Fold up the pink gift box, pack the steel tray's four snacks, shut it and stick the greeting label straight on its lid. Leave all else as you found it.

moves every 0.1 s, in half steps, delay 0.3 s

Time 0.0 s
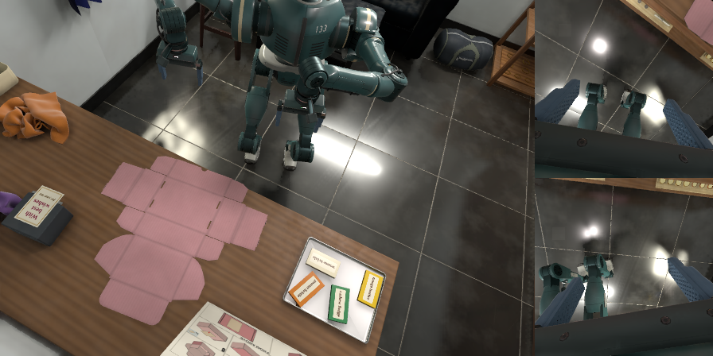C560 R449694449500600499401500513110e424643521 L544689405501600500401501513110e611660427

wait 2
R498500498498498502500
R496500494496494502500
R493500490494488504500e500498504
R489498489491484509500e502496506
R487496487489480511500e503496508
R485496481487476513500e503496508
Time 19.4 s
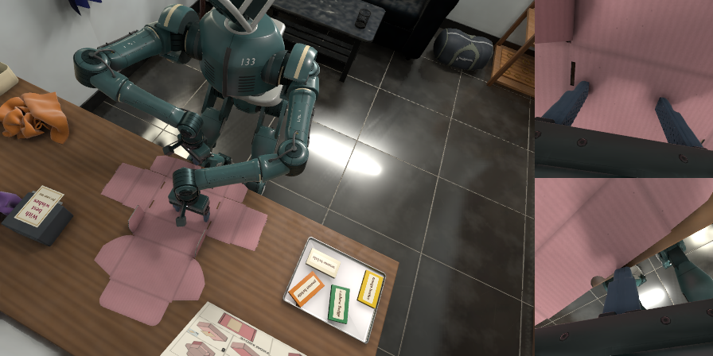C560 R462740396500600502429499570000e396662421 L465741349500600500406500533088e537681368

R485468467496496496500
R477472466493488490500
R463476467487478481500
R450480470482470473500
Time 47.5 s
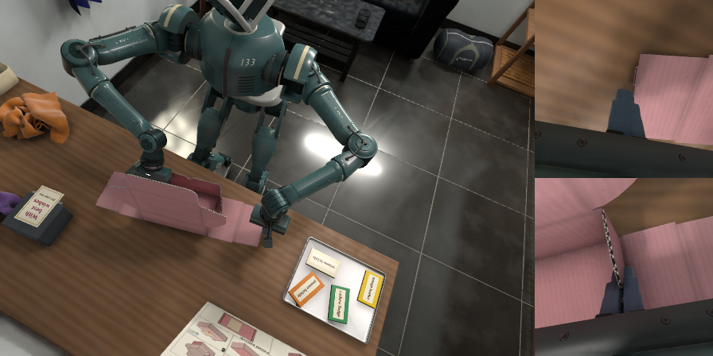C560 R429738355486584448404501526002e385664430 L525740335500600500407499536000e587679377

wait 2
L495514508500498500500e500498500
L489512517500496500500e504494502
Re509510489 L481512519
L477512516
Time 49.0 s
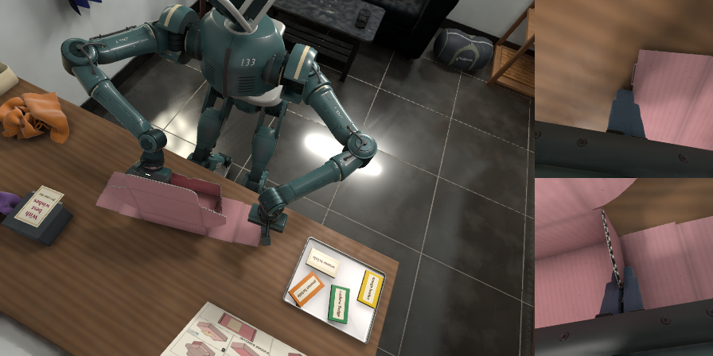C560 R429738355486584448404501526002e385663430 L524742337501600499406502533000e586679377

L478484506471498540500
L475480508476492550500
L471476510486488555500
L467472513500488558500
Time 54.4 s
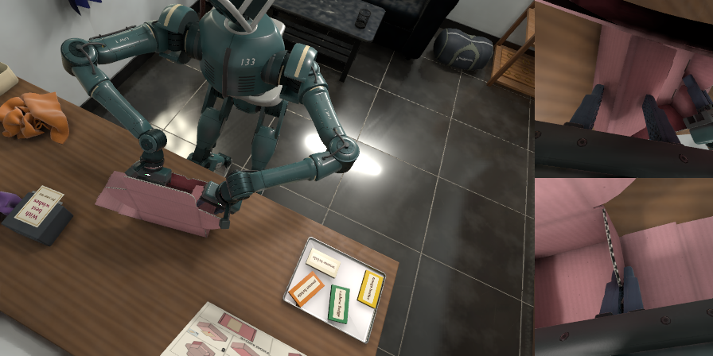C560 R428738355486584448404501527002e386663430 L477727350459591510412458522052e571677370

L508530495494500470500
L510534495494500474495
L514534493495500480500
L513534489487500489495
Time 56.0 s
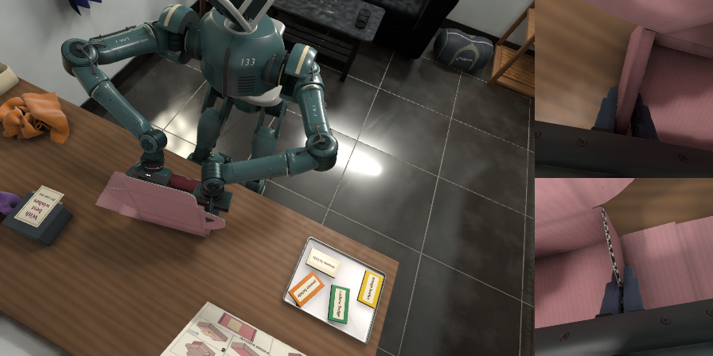C560 R429738355486584448404501527002e386663429 L481739348497599489403499524017e555670367

hold
L498506498502500500497
hold
hold
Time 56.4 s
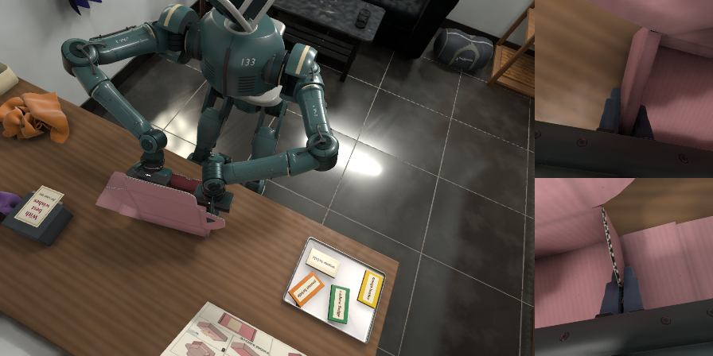C560 R429738355486584448404501527002e386663430 L482739348497599489403500524011e556670367

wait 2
L497512492488498503500
L497520488476500506500
L499526488473500508500
L499528490475500508500
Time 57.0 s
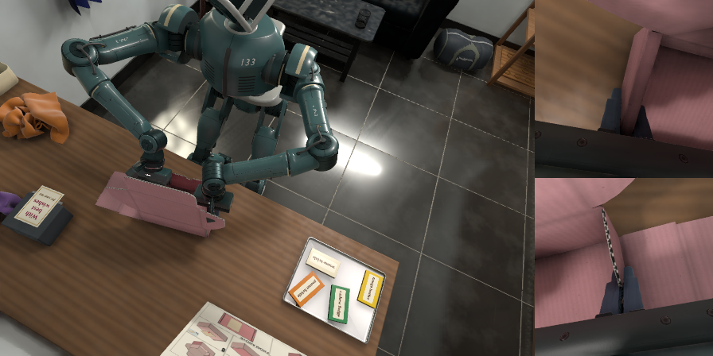C560 R429738355486584448404501527002e386663430 L482739348498599489403500524009e555670367

L500532494478500506500
L500538496482500505500
L500542500486500505500
L500546502488500503500
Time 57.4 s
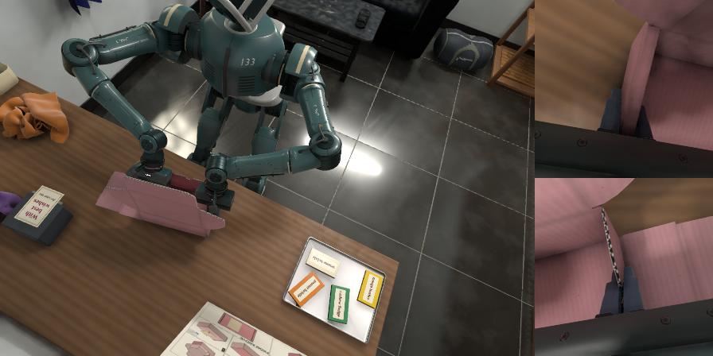C560 R429738355486584448404501527002e386663429 L482740345493595470403500524010e558669368

hold
hold
hold
R498530498498502502516
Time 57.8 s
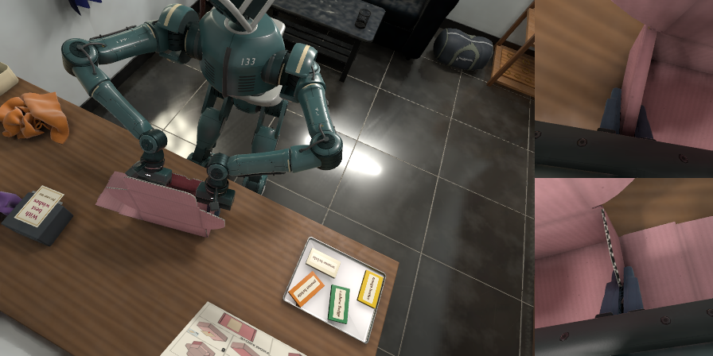C560 R429738355486584448404501527002e386663429 L481740344491592463403500524010e558669368

R498524500502502502500
R498494502522502496500e500510498
R498454504541502491500e500510498
R496418504553500488500e513490489
R497408512561496485493e530476476
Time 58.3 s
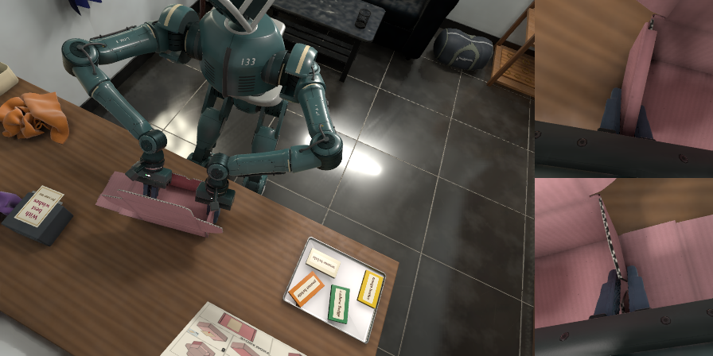C560 R429739356486587452404500528016e386663429 L481740344491592463403500524009e558670368

R477424518549496484500e517476489
R446454524529498490488
R414484531514500495500
R398508532506500498495
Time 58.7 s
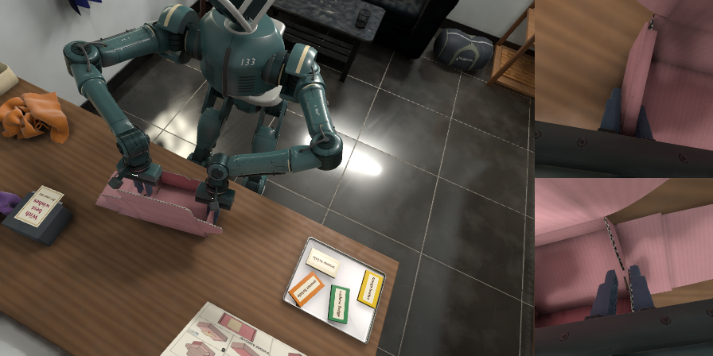C560 R428721358497599490404499526013e389662426 L481740344490592463403500524009e558669368

R394530528502496500500
R399546524500492500500
R413560517500490500500
R422568508502488502500
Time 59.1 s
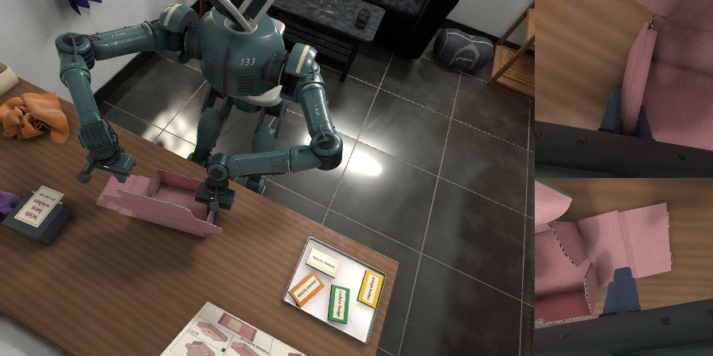C560 R408719366500600500403500526000e383661433 L481740344490592463403500524009e558669368

R438568503502490502500
R456562501500494500500
R472554500
R486548499
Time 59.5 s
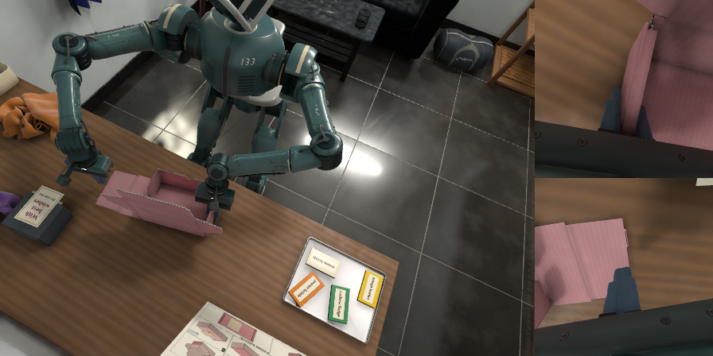C560 R390732369500600500402500518000e376668441 L481740344490592463403500524009e558669368

R496532498
hold
hold
R506506500e500494500 Le494522498
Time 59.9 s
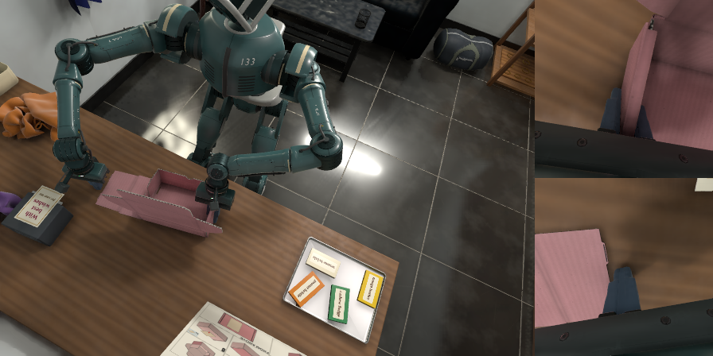C560 R384743370500600500401500516000e375673442 L481740344490592463403500524009e558669368

R514504499e502492498
R522504498
R524504494
hold
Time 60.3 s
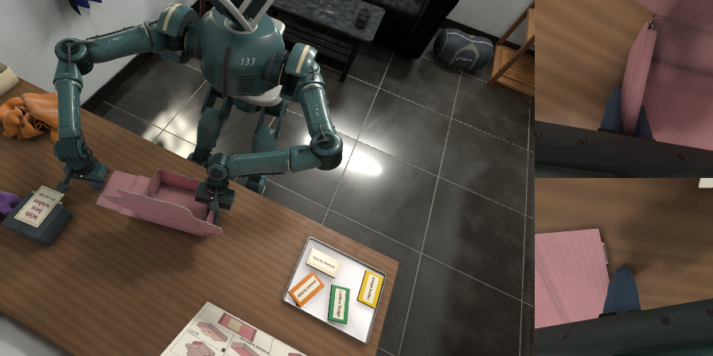C560 R385742370500600500401500516000e375673442 L481740344490592463403500524009e558669368

R512504493
hold
hold
R510500493
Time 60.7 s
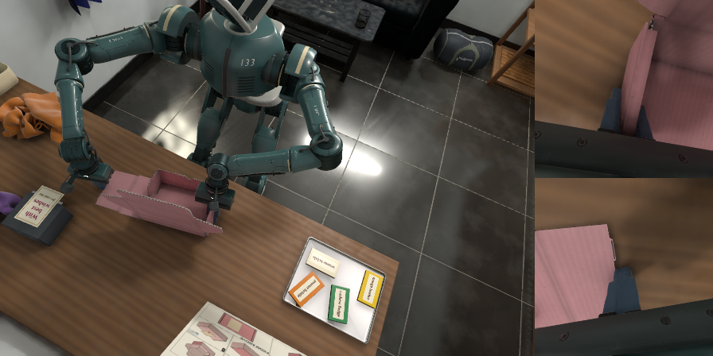C560 R387742370499600500401499517000e375672442 L481740344490592463403500524009e559670368

R512496493498500498500
R512490493484500501500
R512488493470498502500
R514486493459498493500
R517484493454502481500
R523480492456508469500
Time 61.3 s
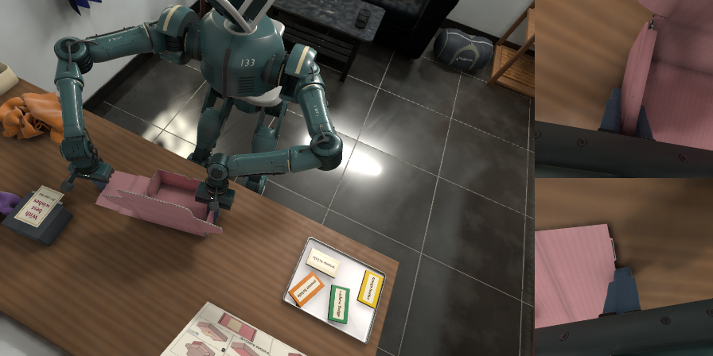C560 R387741370497600496402498517000e374672444 L481740344490592463403500524009e559670368

R527476492459514459500
R532474494472514450500
R536476495486510445500
R540484493496500446500
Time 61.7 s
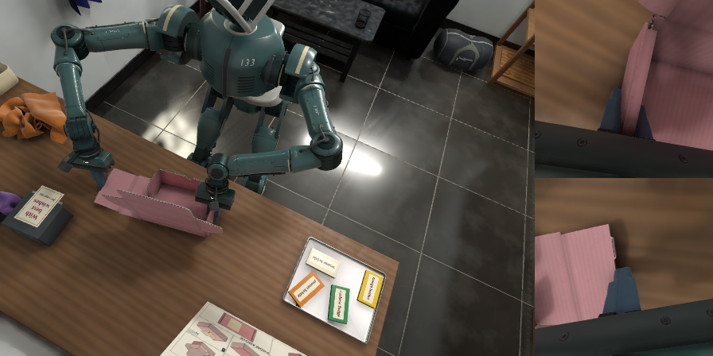C560 R388738369506593464403513520000e367674460 L481740344490592463403500524009e559670368

R539488489505492454500e503516488
R537498485511486465500e507508465
R535508485518482477500e514508445
R531526486523480490500
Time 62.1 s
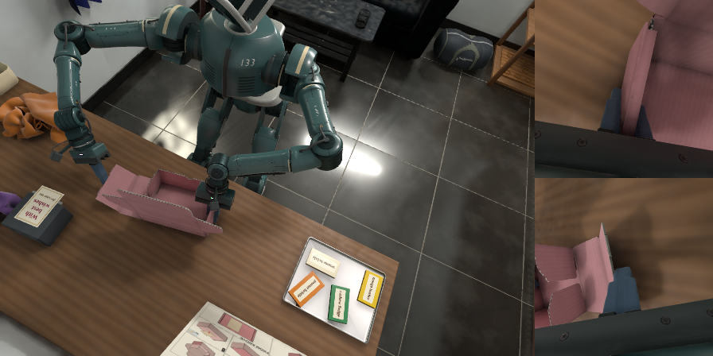C560 R395732369535579450417551523000e364678469 L481740344490592463403500524009e559670368

R531540488526480502500
R523546490531484518500
R519540491532486530500
R519530493525492534500
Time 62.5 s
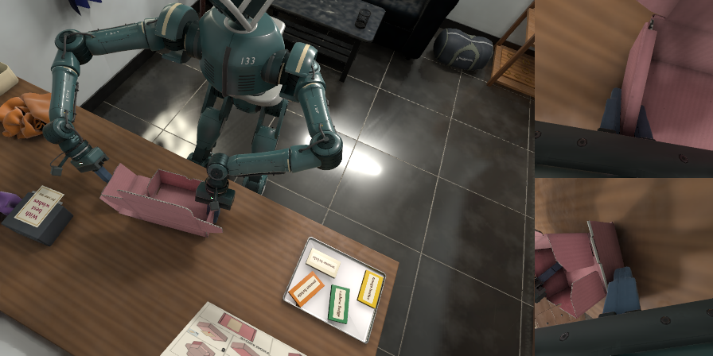C560 R402733367555576466425563520000e367680459 L481740344491592463403500524009e558669368

R517518493515498533500
R510502493503500512500
R512490493497500488500
R514482493494500476500
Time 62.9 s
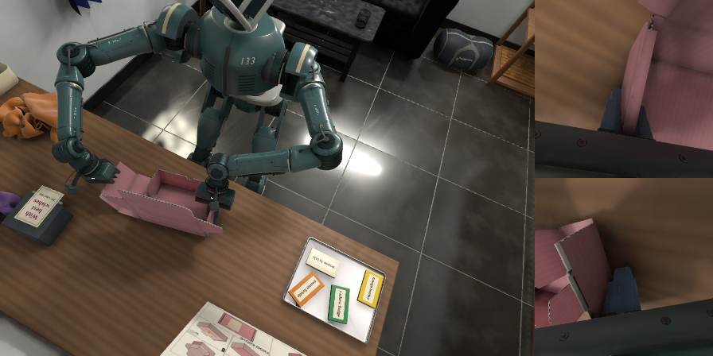C560 R406741365542590489413544524000e374678444 L481740344491592463403500524009e558669368

R516474493492500471500
R519470491492500471500
R521470490494500474514
R523468490495500480508
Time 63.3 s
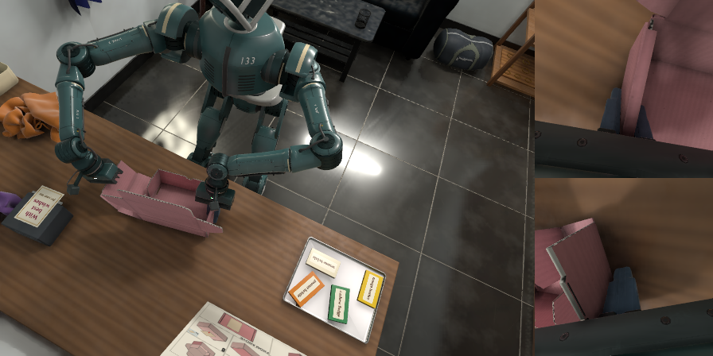C560 R407739365544589488414546523000e374678444 L481740344491592463403500524009e558669368

R525468490497500486522
R527470490499500490500e502486494
R527474490499500492529e502488496
R529474488497502492500
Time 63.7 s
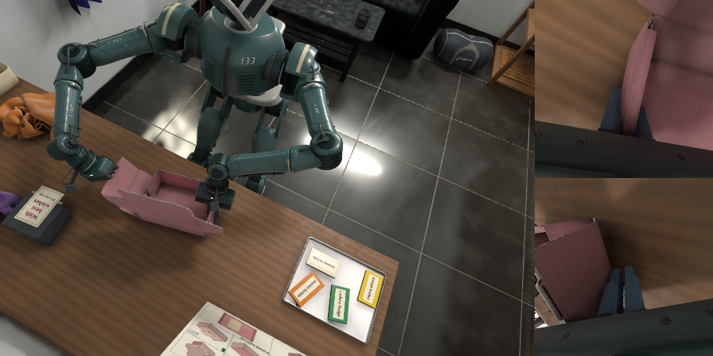C560 R412731364560578483424562520006e372680446 L481740344490592463403500524009e558669368

R533474487498500494527
R537478487500500494500
R537486487499500492500
R523496490
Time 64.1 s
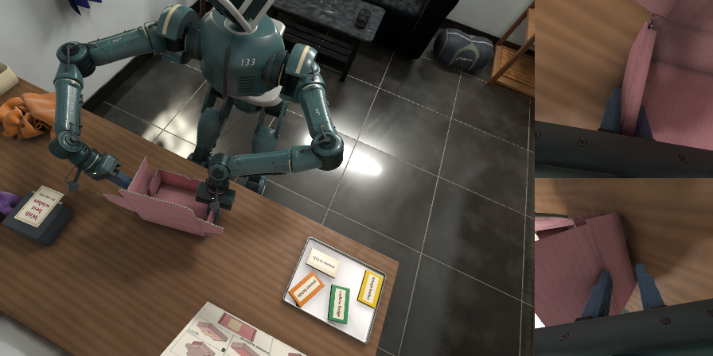C560 R418725362565574482429567519036e373678445 L481740344490592463403499524009e559670368

hold
hold
hold
R517510493
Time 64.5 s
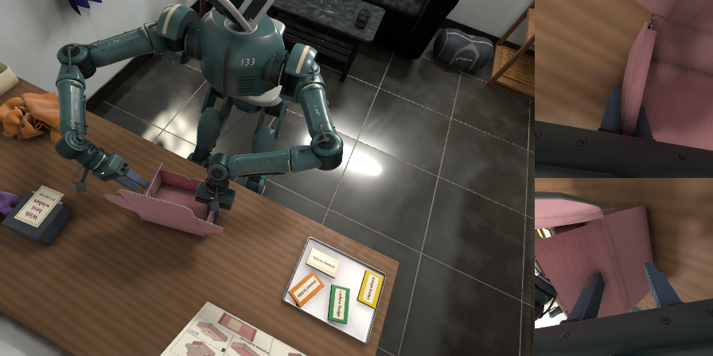C560 R425721360568571481431570519054e374678443 L481740344490592463403499524009e559669368

R535516487
R537520487
R529522490500500502503
R519520493505500514503
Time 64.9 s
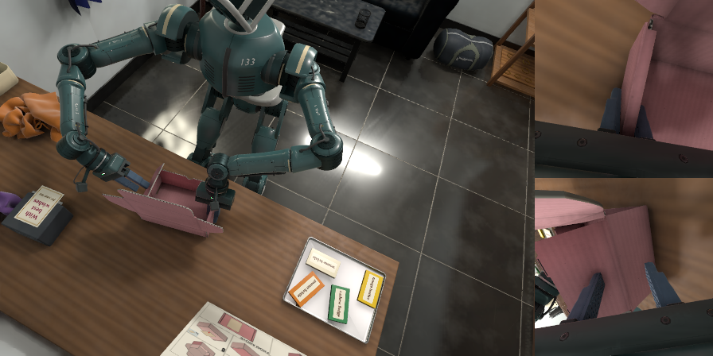C560 R427721360568571481431570519054e374678443 L481740344490592463403500524009e559669368

R510516495510500527495
R504516496511500535500e522454470
R504516496511500535495
R506516496511500535500
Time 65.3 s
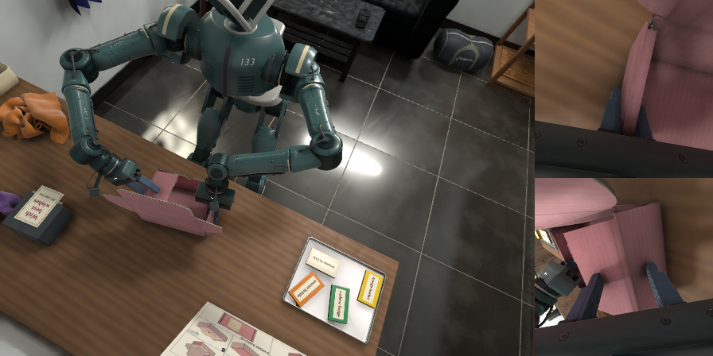C560 R433724358565574482429567519057e377678439 L481740344491592463403500524009e558669368

R504520496509500535495
R502524498509500535500
R502526498511498533495
R498530498511500533500
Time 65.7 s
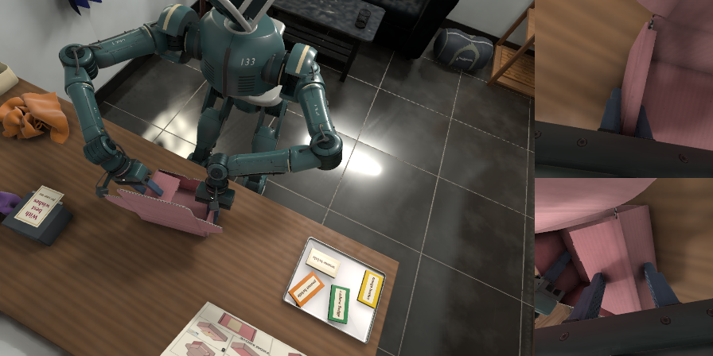C560 R434726358543590488414544524051e382669432 L481740344491592463403500524009e558669368

R494534498508500529495
R490534499508500523500
R486538501505500520495
R480540500493502517500
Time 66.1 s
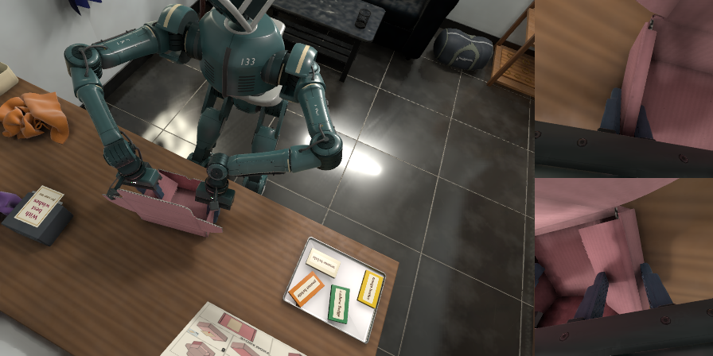C560 R433730358517598495405518526043e390664425 L481740344491592463403500524009e558669368

R480538498483502515495
R486524495487500509500
R500496498508500495495 L500504498500500500500
hold
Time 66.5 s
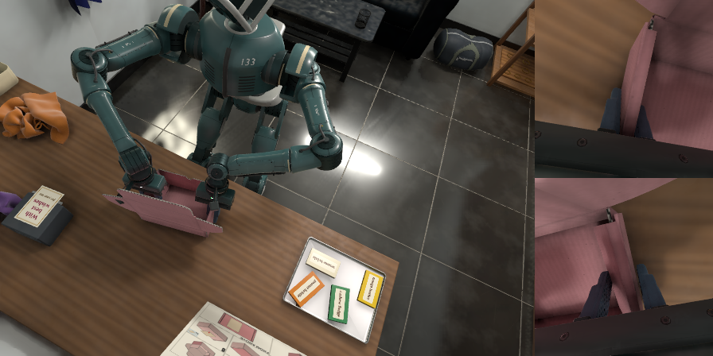C560 R431736358501600495404502526034e393663423 L481740344491592463403500524009e558669368

R498496500506500500495 L499502490
hold
R500502500500500500495
R500502500500500500500 L502506496
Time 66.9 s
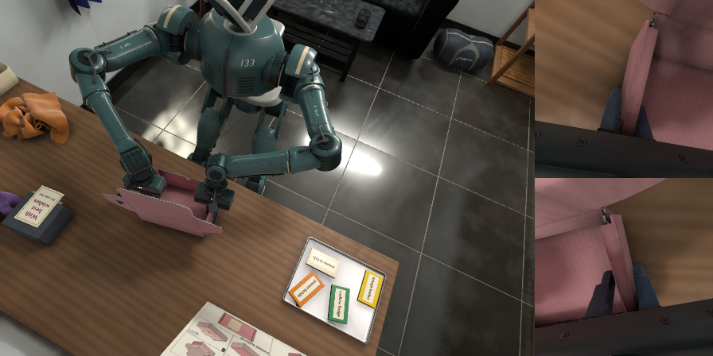C560 R431738358502600494404503527025e393664423 L481740344491594466403500525010e558669368

R498508500496500504500 L502520498492498501500
R494514502492500507495 L506538500484496503500
R492516503492500507500 L506546500486496503500
R494516502498500504495
